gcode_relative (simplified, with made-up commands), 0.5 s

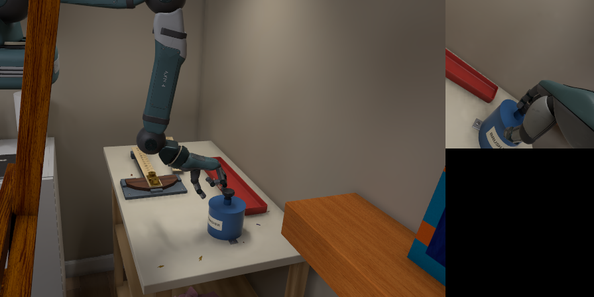R 541 -96 119, 33 -8 -94, 92 -21 34, 30, tips 15 15 124, 16 75 125, 6 43 74. Camera 165 -987 618, 38 86 -36, 92 -37 8

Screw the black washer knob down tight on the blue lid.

G91 G1 X16.8 Y-21.8 Z0.8 A0.0 B0.7 C-1.6 S33.5
M100 (index) -0.9 4.8 -0.2
